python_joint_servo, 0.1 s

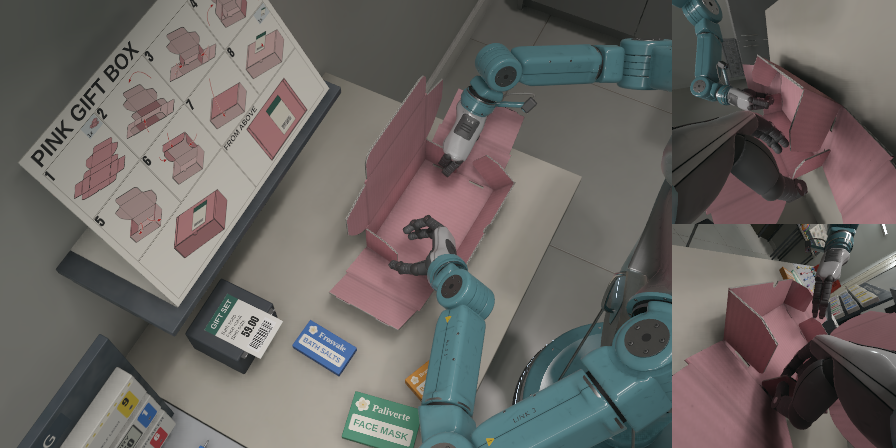R joints 48 31 -42 96 68 -70 -54, 520 -112 32, 24 0 -97, 1 100 0, 0, tips 17 38 106, 19 52 107, 7 46 60. L joints 66 54 -84 127 13 -40 -11, 502 118 86, 80 6 -60, -3 100 6, 54, tips 15 -12 124, 21 -81 125, 4 -81 125. Torso joints 239. Base. Camera 218 701 1377, 28 -39 -88, -87 -49 -7
right.servo_j([0.837, 0.542, -0.741, 1.679, 1.183, -1.226, -0.951])
right.gripper.move(0.000)
right.move_thumb(0.017, 0.038, 0.106)
right.move_index(0.019, 0.052, 0.107)
right.move_middle(0.007, 0.046, 0.060)
left.servo_j([1.148, 0.939, -1.474, 2.216, 0.228, -0.705, -0.185])
left.gripper.move(0.054)
left.move_thumb(0.015, -0.012, 0.124)
left.move_index(0.021, -0.081, 0.125)
left.move_middle(0.004, -0.081, 0.125)
torso.move(0.239)
base.move(0.000, 0.000, 0.000)

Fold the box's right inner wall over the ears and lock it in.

right.servo_j([0.839, 0.536, -0.754, 1.632, 1.202, -1.218, -0.972])
right.move_thumb(0.021, 0.057, 0.093)
right.move_index(0.023, 0.036, 0.095)
right.move_middle(0.007, 0.045, 0.062)
left.servo_j([1.050, 0.905, -1.463, 2.136, 0.099, -0.649, -0.160])
left.gripper.move(0.052)
left.move_thumb(0.015, -0.014, 0.124)
left.move_index(0.021, -0.079, 0.125)
left.move_middle(0.004, -0.079, 0.125)
